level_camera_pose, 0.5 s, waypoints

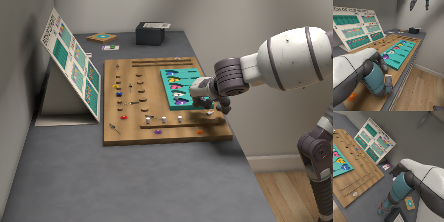R -13 413 2168, 0 100 0, -88 0 -47, 119, tips 21 -14 152, 30 130 154, 6 130 155. L 137 651 1526, 26 84 48, 82 7 -57, 11, tips 24 -36 133, 26 -81 135, 9 -54 92. Camera 696, 0 40 92, 100 0 0
R497603792500600500412500453119t500500500i500500500m500500500 L534663632526584548582507443011t500500500i500500500m500500500

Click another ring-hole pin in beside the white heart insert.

L531668634528585546579507439011t500500499
